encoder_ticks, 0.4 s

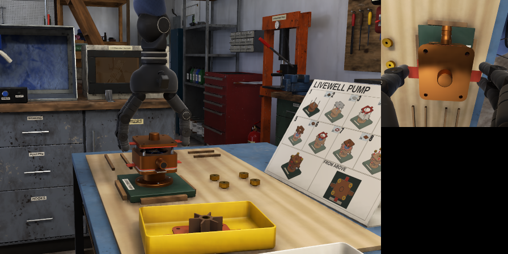R joints 115 19 -110 125 -68 13 25, 568 20 132, 0 0 -100, -98 18 0, 125, tips 0 -75 177, 15 72 179, -15 74 179. Torso joints 657. Base. Camera 152 -927 331, 47 87 -16, 88 -47 1
3356,2261,800,3469,1279,2192,2331,125,0,-75,177,15,72,179,-15,74,179,657,0,0,2048

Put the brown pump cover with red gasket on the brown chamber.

3354,2260,799,3468,1279,2189,2330,111,0,-64,179,15,65,180,-15,64,180,657,0,0,2048
